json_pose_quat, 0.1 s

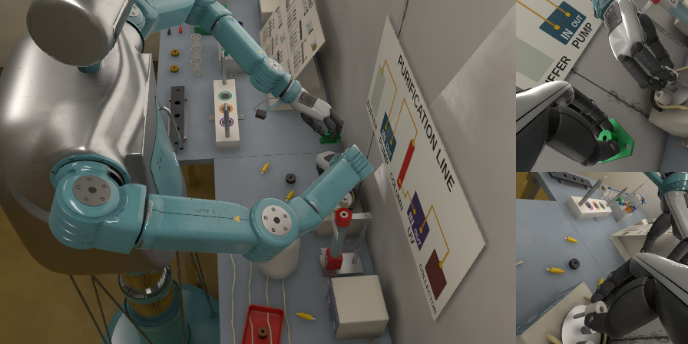R 498 71 139, 14 3 -99, -22 98 0, 14, tips 15 30 124, 21 58 125, 4 61 125. L 515 204 187, 45 -3 -89, -73 57 -39, 14, tips 15 -30 124, 21 -58 125, 4 -60 125. Base. Camera 252 -710 1146, 6 64 -77, 100 -8 1
{"right": {"position": [0.498, 0.071, 0.139], "rotation": [0.069, -0.109, 0.992, 0.009], "gripper": 0.014, "thumb": [0.015, 0.030, 0.124], "index": [0.021, 0.058, 0.125], "middle": [0.004, 0.061, 0.125]}, "left": {"position": [0.515, 0.204, 0.187], "rotation": [0.197, -0.449, 0.863, -0.123], "gripper": 0.014, "thumb": [0.015, -0.030, 0.124], "index": [0.021, -0.058, 0.125], "middle": [0.004, -0.060, 0.125]}, "base": [0.000, 0.000, 0.000]}

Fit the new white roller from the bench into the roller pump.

{"right": {"position": [0.497, 0.069, 0.137], "rotation": [0.084, -0.104, 0.991, 0.012], "gripper": 0.000, "thumb": [0.016, 0.042, 0.121], "index": [0.020, 0.050, 0.122], "middle": [0.004, 0.057, 0.124]}, "left": {"position": [0.514, 0.204, 0.187], "gripper": 0.000, "thumb": [0.015, -0.036, 0.123], "index": [0.021, -0.053, 0.123], "middle": [0.004, -0.059, 0.125]}}
